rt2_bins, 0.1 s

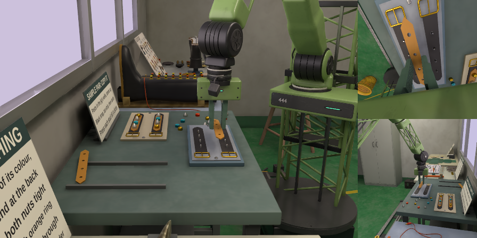R 818 18 852, 1 0 -100, 63 -78 1, 21. Base. Camera 1618 527 1181, -74 -60 -30, -63 78 0

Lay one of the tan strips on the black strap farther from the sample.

0 124 129 127 128 128 128 210 128 128 128
